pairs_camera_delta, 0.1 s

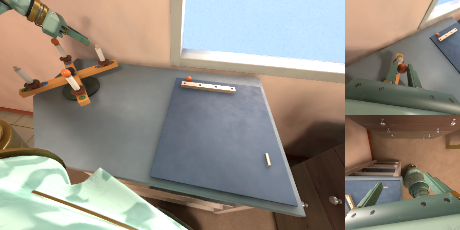R 455 117 131, 0 61 79, 5 79 -61, 110. L -340 -290 528, 54 18 82, 58 63 -51, 25. Base. Head 30 52. Camera 433, 0 -62 -79

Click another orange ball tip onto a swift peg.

R: position x=+0 y=+0 z=+0 | L: position x=-6 y=-4 z=+9 rotation rx=+0.5 ry=-1.9 rz=-1.7 grip=-11 | base forward=+0 left=+0 turn_left=+0.0
